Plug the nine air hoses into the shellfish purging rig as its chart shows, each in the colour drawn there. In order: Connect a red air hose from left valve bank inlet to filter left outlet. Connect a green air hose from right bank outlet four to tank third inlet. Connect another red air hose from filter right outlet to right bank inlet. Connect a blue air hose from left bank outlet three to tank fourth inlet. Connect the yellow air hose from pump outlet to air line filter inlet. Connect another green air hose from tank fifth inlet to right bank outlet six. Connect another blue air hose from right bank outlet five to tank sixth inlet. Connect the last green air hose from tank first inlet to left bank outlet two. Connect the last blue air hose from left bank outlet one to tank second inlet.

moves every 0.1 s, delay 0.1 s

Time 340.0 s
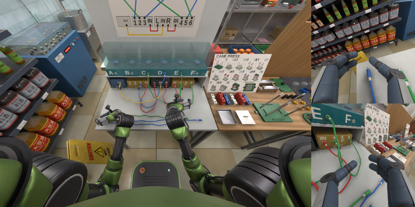C555 R544633352570534563571463440027t500477645i512521647m488521647e555654244 L406651331406534500514538591026t500522646i512479647m488479647e439653236 E500555

R500529461498525503500 L500504499
R499529465498525503500 L500504499
R499529470498524503500 L500503499
R500526477498523502500 L500502499
R500523484499521502500 L500502499
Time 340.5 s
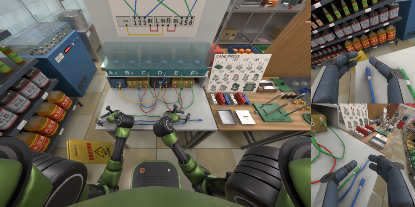C555 R545646335586538533547464420027t500477645i512521647m488521647e557654244 L406653331406534500514538591026t500522646i512479647m488479647e439653235 E500555

R500518490499518501500
R500513494499513501500 L501501499
R500506496499508501500
R500502498 L501500499
hold
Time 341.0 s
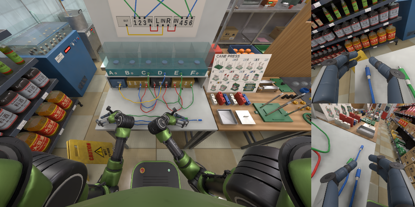C555 R545653330591540511527463411027t500477645i512521647m488521647e553654248 L406653331406534500514538591026t500522646i512479647m488479647e439653235 E500555

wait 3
R501500499
hold
hold
R499507499500499500500t500504501i500496500m500495500 L502506499t500498500i500501500m500501500
R497513499 L505512499500501500500t500491497i500506498m500507498
R495519499t500504500i500496500 L507518498t500496500i500503500m500504500
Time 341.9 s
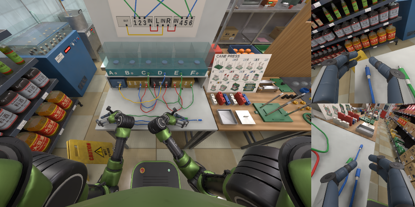C555 R545654330591541510527463411025t500478645i512520647m488520647e553654248 L406654331406534500514538591026t500522646i512479647m488479647e439653235 E500555

R495519499t500507497i500494498m500494498 L507519498t500492497i500506498m500506498
R497518499t500501500i500499500m500500499 L504517499t500484493i500513496m500513495
R499515499m500501500 L503515499t500499500i500501500m500502500
R500513499t500498501 L501513499t500495499i500504499m500505499
R500511499 L501512499t500510505i500494503m500493503
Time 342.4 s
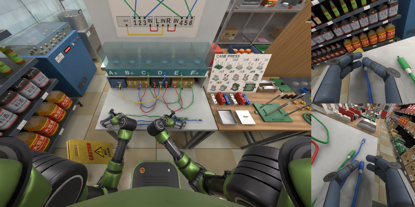C555 R543662330591540511527463411016t500483645i512516646m488515646e554654247 L408661331406534500514538591000t500507641i512490644m488490643e438653233 E500555

R500508498 Lt500509503i500495502
R500507498 Lt500510504m500494502
Lt500509503
Rt500497501 Lm500499500
Lt500510502
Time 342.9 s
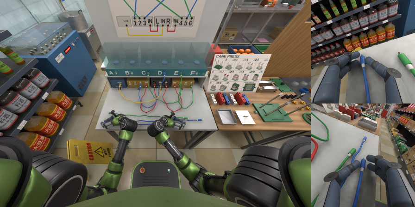C555 R543663331591541512527465410015t500484645i512516647m488516646e554654247 L409664332406534501514538592013t500514644i512484646m488483647e438653233 E500555

Rt500496502 Lt500502501i500497500m500509500
Lt500492499m500517494
Lt500482494
Rt500495502 Lm500518491
L500503499500500500500t500487495m500519491
Rt500494502 Lt500489496m500521491
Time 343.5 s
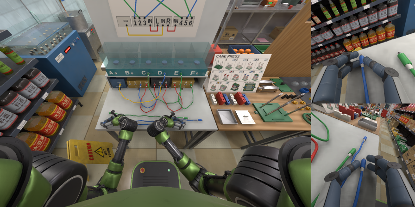C555 R543663331590541512527465410015t500485645i512516647m488516646e554654247 L409664332406534501515538591007t500508644i512481646m488487646e438653233 E500555

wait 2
Rt500493501
hold
L499502499
Rt500493502
Rt500493502
Rt500492502
Rt500499500i500503500m500490499
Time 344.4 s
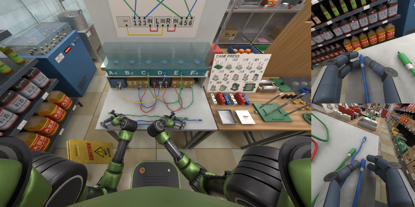C555 R543663331591541512527465410016t500483645i512516647m488516646e554654247 L409664332406534501515538591007t500508645i512481646m488487646e438653233 E500555

Rt500510499m500483494
Rt500519495i500503500
Rm500486492
Rm500481491
Rt500511495m500480490
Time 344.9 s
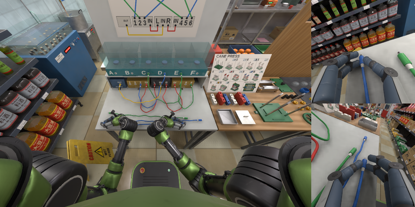C555 R543664331591541512527464411008t500491645i512519647m488512645e554654247 L409664332406534501514538591007t500508645i512481646m488487646e438653233 E500555

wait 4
R501497497t500510496 L500495499
R500489498499499500500 L501487499500501499500
R499479500499497500500 L502477502500503500500
R497471504500493500500 L504470505500506500500
R496464508500489500500 L505464509500511500500
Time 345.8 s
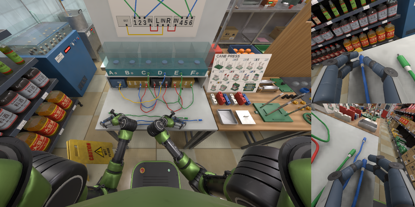C555 R543661330590541512528463411008t500491645i512520647m488511645e554654247 L409661331406534502516538591007t500508645i512481646m488487646e438653232 E500555

R495461512500486499500 L506461512500514500500
R496465512500486499500 L505464512500514500500
R497473509500489500500 L504473509501511500500
R498484505500493500500 L502484505501507500500
hold
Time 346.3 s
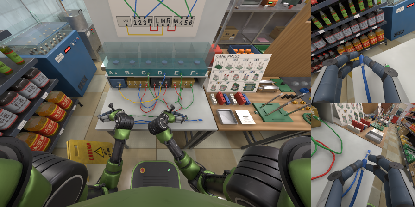C555 R541646335587541527543463418008t500491645i512520647m488511645e553654248 L411646337408534518531538587007t500508645i512481646m488487646e438653234 E500555

hold
hold
R502498500500499500500 L508497501500503501500
R504496502500497500500 L518493504500506501500
R507492505500495500500 L533488508500510500500
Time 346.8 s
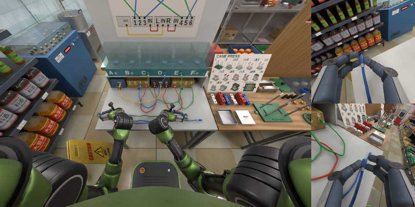C555 R541644336586541530546463419008t500491645i512520647m488511645e553654248 L412644338409534522535538586007t500508645i512481646m488487646e438653233 E500555

R509489507500492500500 L545484510500513500500
R512486510501490500500 L555483511500516500500
R514484512500488500500 L561484511500517500500
R517482515500487500500 L564486510500517500500
R518482516500486500500 L565488509500517500500
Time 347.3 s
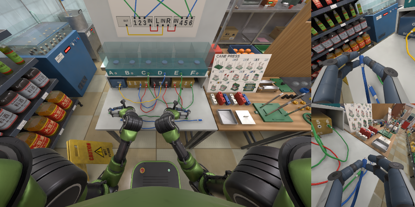C555 R545639341581541541556463426008t500491645i512520647m488511645e554654246 L433638343415534540551538577007t500508645i512481646m488487647e437654238 E500555

R519482517500486500500 L565490508499516500500
R519482518500485500500 L566492507499516500500
R520482518500485500500 L566493506500515500500
R521483519500485500500 L566495506500515500500
R521484519501486500500 L566497506500515500500
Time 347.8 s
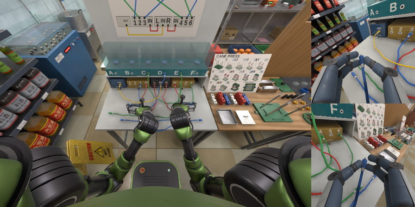C555 R553632349571541557571462440008t500491645i512520647m488511645e554654244 L461634347426533559568539562007t500508645i512481646m488487647e441654247 E500555

R522485520501486500500 L566498507500515500500
R522486521501486499500 L566499508500515500500
R522485522500485499500 L566500508500515500500
R522485521500485500500 L565501509500515500500
R522486519500485500500 L565502510500515499500
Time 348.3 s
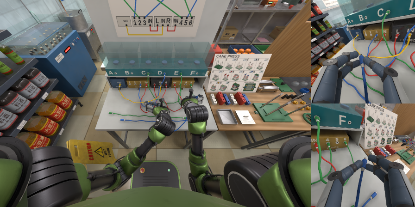C555 R562626359557541571581462456008t500491645i512520647m488511645e552654247 L490634351441533573579540546007t500508645i512481646m488487647e450653255 E500555

R522487519500486500500 L564503511500515499500
R522488520500486500500 L564505512499515500500
R522488521500486500500 L563506515500515500500
R522489521500486500500 L563507517500516500500
R521489521500486500500 L562508520500517499500
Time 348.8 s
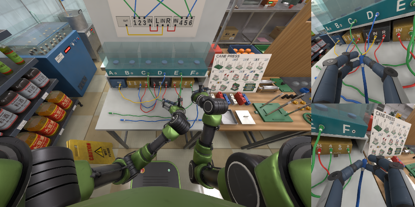C555 R571621368541541582589462474008t500491645i512520647m488511645e553654258 L518636356457533584587540529007t500508645i512481646m488487647e462651262 E500555

R521490520500486500500 L560509522500517500500
R520490520500485500500 L557511527500518500500
R519491520500485499500 L555512531500518500500
R518492520500485499500 L550514537499519500500
R517493520500486500500 L546516542499519499500
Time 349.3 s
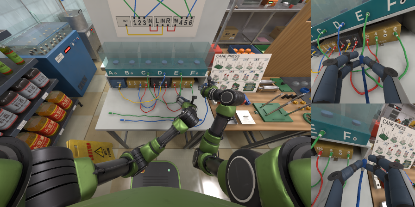C555 R580617378520541589592462496008t500491645i512520647m488511645e562650273 L546641369482533592591540504007t500508645i512481646m488487646e474645271 E500555

R517493519500486500500 L538518548500518499500
R516494519500486500500 L531518552500515499500
R515494519500486500500 L523518555500510500500
R514495519500487500500 L516517554
R513495519500491500500 L509514546
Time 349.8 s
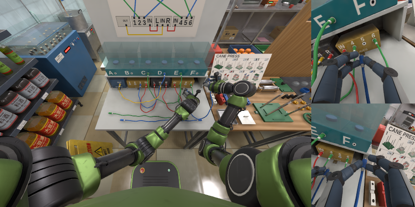C555 R586615386503541591591462514008t500491645i512520647m488511645e570646282 L560648389499534594591540487007t500508645i512481646m488488646e480639281 E500555

R511497519 L503511537
R508497516 L500508528
R505498512 L498506522
L498503513
L498501506
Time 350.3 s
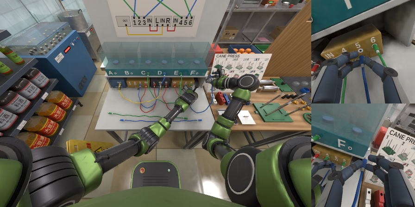C555 R590614393498541591590462520008t500491645i512520647m488511645e575641289 L562653403500534594590540486007t500508645i512481646m488488646e485631291 E500555

hold
hold
hold
R499499499500499500500
hold
hold
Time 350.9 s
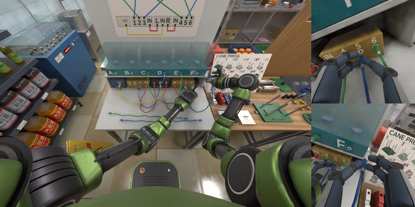C555 R590614393497541591590462520008t500491645i512520647m488511645e575641289 L562653404500534594590540486007t500508645i512481646m488488646e485630292 E500555

hold
hold
hold
R497498499 L498498499
hold
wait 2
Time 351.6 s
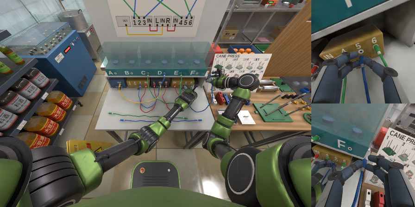C555 R590614393497541591590462520008t500491645i512520647m488511645e575641289 L561653404500534594590540486007t500508645i512481646m488488646e485631292 E500555

R499499498
hold
L499499499500500499500
L499498500499500498500
L499498501498500496500
L499497503497500493500
L499498505497500491500
L498498505497500492500
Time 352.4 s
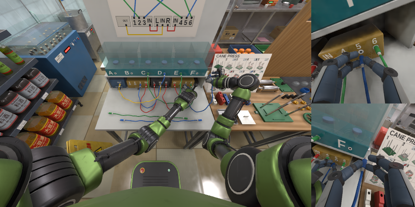C555 R590614393497541591590462520008t500491645i512520647m488511645e575641289 L561653405501536593592536485007t500508645i512481646m488488646e484630293 E500555

L498498504497500493500
L498498504498500490500
L498498505499500489500
L499500505500500502500
L501500504500500519500
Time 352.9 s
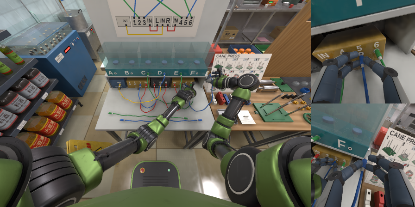C555 R590614393497541591590462520008t500491645i512520647m488511645e575641289 L561653407506539592596523484007t500508645i512481646m488488646e483631294 E500555

L503500502501500532500
L502500502500500533500
L500499502500500514500
L496498503500500490500
L494499503500500471500
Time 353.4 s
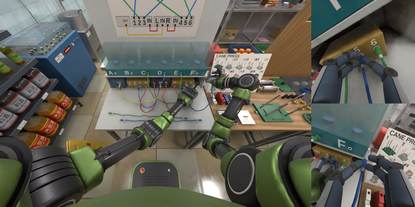C555 R590614393497541591590462520008t500491645i512520647m488511645e575641290 L562653408494538592584552484007t500508645i512481646m488488646e490623298 E500555

L493498503500500467500
L496498503500500486500
L499499503501500510500
L503500503501500528500
L502501503501499531500
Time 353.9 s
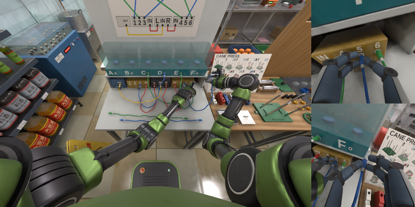C555 R590614393497541591590462520008t500491645i512520647m488511645e576641290 L562653409504539592594529483007t500508645i512481646m488488646e485628296 E500555

L500499502500499513500
L497498502500500493500
L496498500500500485500
L496498499
hold
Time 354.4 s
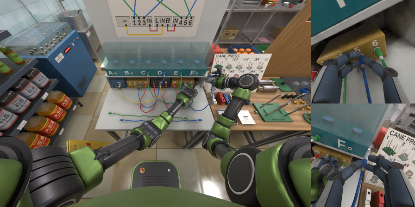C555 R590614393497541591590462520008t500491645i512520647m488511645e575641290 L562653409498539592589542484007t500508645i512481646m488488646e487625297 E500555

hold
hold
L498499499
hold
hold
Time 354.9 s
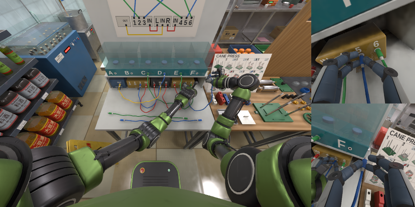C555 R590614393497541591590462520008t500491645i512520647m488511645e575641289 L561653408499539592591539484007t500508645i512481646m488488646e487626296 E500555

L499499499t500491496m500516493
L499499498t500497499m500505498
Lt500501500i500499500m500499500
Lt500502500i500497500m500498500
L499499497502500499500t500503500i500496500m500498500
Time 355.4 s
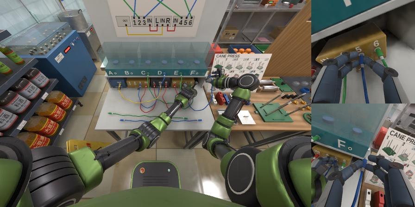C555 R590614393497541591590462520008t500491645i512520647m488511645e575641289 L561653408499539592591539484009t500509645i512481646m488485647e487627296 E500555

L499500496505500499500i500499500
L498501494509501500500i500503500
L498502493513501500500i500505500
L497503492515501500500t500501500i500505500
L497503493515500500500t500505500
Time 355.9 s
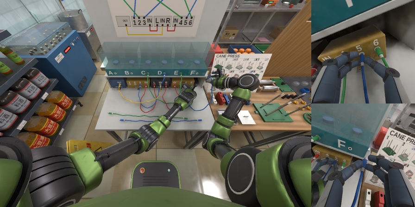C555 R590614393497541591590462520008t500491645i512520647m488511645e575641289 L561653407500529596591541488012t500512645i512482646m488484647e485630293 E500555

L498503493513500500500t500507500
L499502495509500500500t500506500
L499501496505501500500t500505500
Lt500503501
L499499498501500500500
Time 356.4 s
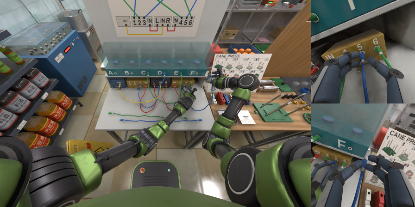C555 R590614393497541591590462520008t500491645i512520647m488511645e575641289 L561654405501515599591542493018t500519645i512484646m488484647e483633290 E500555

L499499499
hold
Lt500499500
hold
Lt500499500
Lt500499500
Lt500499500
Lt500499500
Lt500499500
L498499500t500499500
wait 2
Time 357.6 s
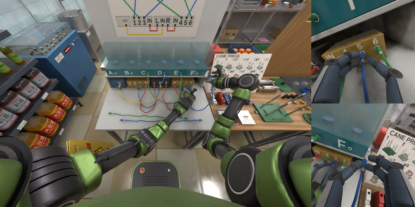C555 R590614393497541591590462520008t500491645i512520647m488511645e575641289 L561654405501514599591542493017t500518646i512484646m488484647e483633290 E500555

hold
hold
hold
Lt500490499i500497500m500510498
Lt500487498m500515495
hold
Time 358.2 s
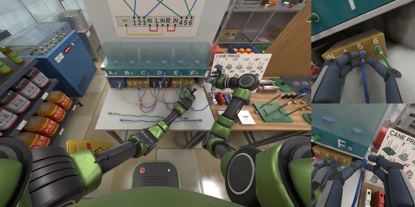C555 R590614393497541591590462520008t500491645i512520647m488511645e575641289 L561654405501514599591542493010t500513645i512483646m488489646e483633290 E500555

Lt500492497m500510495
Lt500488495m500516491
Lt500489496m500520489
hold
Lm500520489
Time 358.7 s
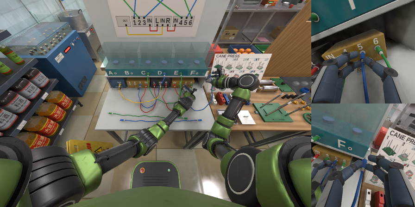C555 R590614393497541591590462520008t500491645i512520647m488511645e575641289 L561654405501514599591542493005t500509645i512481646m488492645e483633290 E500555

hold
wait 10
L500496501494497500500
L501494502490495499500
L501493503490495494500
L499495505494497490500
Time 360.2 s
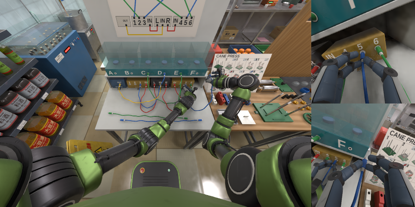C555 R590614393497541591590462520008t500491645i512520647m488511645e575641289 L561654405497521598591541494005t500509645i512481646m488492645e484632291 E500555

L498497509498499496500
L498498513500500504500
L498499519500500508500m500510495
L498499524m500516491
L497500522m500520489
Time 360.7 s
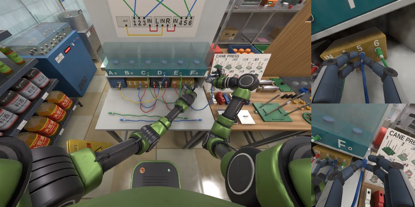C555 R590614394497541591590462520008t500491645i512520647m488511645e575641291 L561654408496525597591540493005t500507644i512481646m488490645e486629294 E500555

Lm500521489
L496498511m500520490
L497498503
L497498497
L497497493
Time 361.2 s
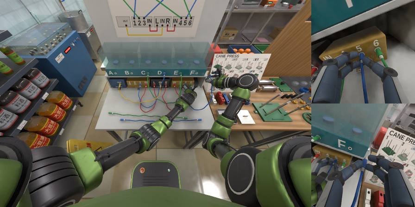C555 R590614394497541591590462520008t500491645i512520647m488511645e575641290 L561654408496526597591541493004t500507644i512481646m488490644e487628295 E500555

L497497493
hold
Lt500489495
hold
hold
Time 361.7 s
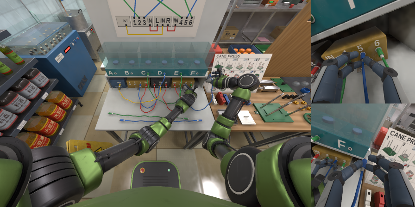C555 R590614393497541591590462520008t500491645i512520647m488511645e575641289 L561653406496525597591541494005t500509645i512481646m488492644e486630292 E500555

hold
hold
hold
hold
hold
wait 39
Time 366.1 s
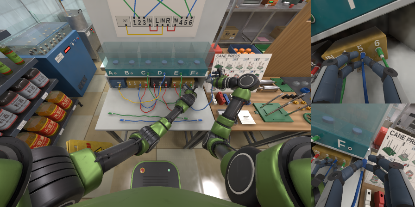C555 R590614393497541591590462520008t500491645i512520647m488511645e575641289 L561653406495525597591541494005t500509645i512481646m488492644e486630292 E500555

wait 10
L499500499t500495497i500505500m500507497
L499500501t500516500i500498500m500485503
Lt500518499m500483503
L499499500t500519500m500483503
L500497497t500512500m500495501
L500495493m500501500
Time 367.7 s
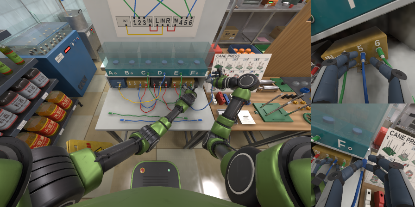C555 R590614393497541591590462520008t500491645i512520647m488511645e575641289 L561653407495525597591541494031t500526645i512479646m488476647e486630293 E500555

L500490485t500503500
R498499498 L500485476501499500500t500501500m500502499
R496499497 L499481466501497500500t500499500
R494499496 L499479457500494500500t500495501m500501500
R494500496 L499478447500492499500t500494501
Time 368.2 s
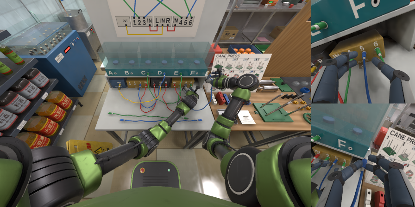C555 R589614393497541591590462520008t500491645i512520647m488511645e575641289 L561648398494524597591541495033t500528645i512479646m488479646e485633288 E500555

R493501497 L497477441500489499500t500495500
R493502498 L485478447500485499500t500497500
R492503498 L470481459499480499500
R491504499 L452485474499478499500
R490505499 L440490483499478498500
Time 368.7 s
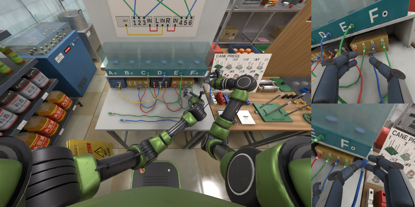C555 R587615392497541591590462520008t500491645i512520647m488511645e573642288 L555640378476526594591540513027t500523645i512479646m488479647e483639277 E500555

R489505500 L433492488500479499500
R489506501 L430494489500481499500
R489506502 L430494489499482499500
R489507503 L430494488499483499500
R488508504 L430495488499484499500
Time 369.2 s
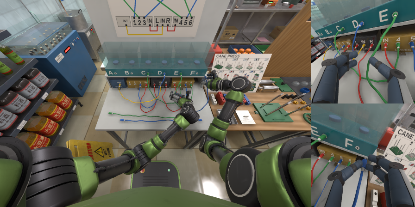C555 R583618393497541591590462520008t500491645i512520647m488511645e571644287 L527637372452528583585538537027t500522645i512479646m488479647e475645272 E500555

R488508505 L431496487500485500500
R488507506 L431496487500485500500
R489506507 L431496486500485500500
R491506507 L431497486499486499500
R492506507 L431498486499486499500
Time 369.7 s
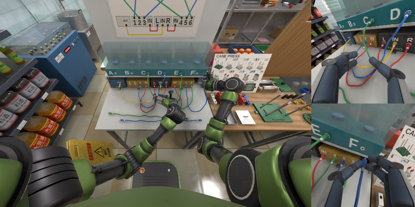C555 R579622396497541591590462520008t500491645i512520647m488511645e569645286 L498635367435529570575538554027t500522645i512479646m488479647e463650267 E500555

R492504507 L431498486500486499500
R492503507 L431498486500486500500
R494502507 L431499486500486500500
R495501507 L431499486499486499500
R496500506 L431500486499485499500
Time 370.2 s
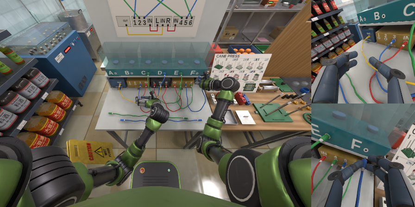C555 R576624399497541591590462520008t500491645i512520647m488511645e568644287 L468635361423530556564538567027t500522645i512479646m488479647e452653260 E500555

R497499506 L431501486499485499500
R498499505 L432502487500484500500
R499499505 L432503487500483499500
R499499505 L432505488500482499500
R500499505 L432507488499481499500
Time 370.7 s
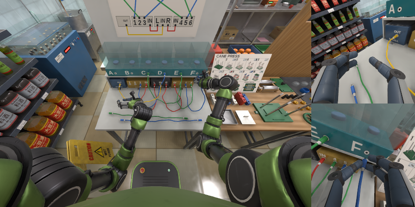C555 R575624402497541591590462520008t500491645i512520647m488511645e568644289 L439636355413532537548537580027t500522645i512479646m488479647e445654254 E500555

R500499505 L437509490499480499500
R500499504 L445511492499480499500
R499499503 L459510495499483499500
L473508497499487500500
L486504498500492500500
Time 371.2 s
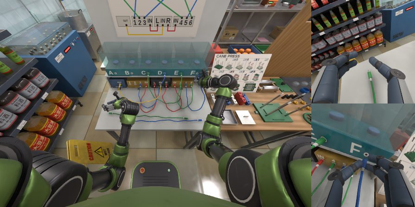C555 R575624404497541591590462520008t500491645i512520647m488511645e568643290 L415640351407534511525538589027t500522645i512479646m488479647e443654254 E500555

hold
R500499499 L498500499
hold
hold
hold
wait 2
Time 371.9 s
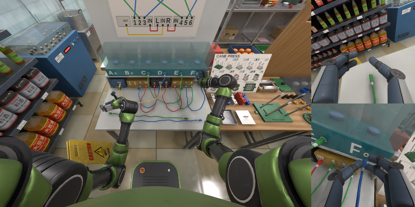C555 R575624404497541591590462520008t500491645i512520647m488511645e568643290 L413641351406534507520538590027t500522645i512479646m488479647e444654256 E500555

hold
L501500499
hold
hold
L500500499
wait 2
R500498500500500501500
R500498502499500503500
R501498504499499506500
